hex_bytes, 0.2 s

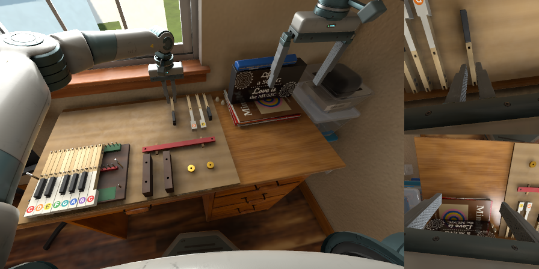R 269 294 420, 0 100 0, -100 0 -8, 128. L -140 516 593, 0 100 0, -98 0 -18, 19. Base. Camera 575, 0 79 61, 100 0 0

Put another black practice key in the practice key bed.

8008008008008008000007FF80086A81680C7E3D94800800800
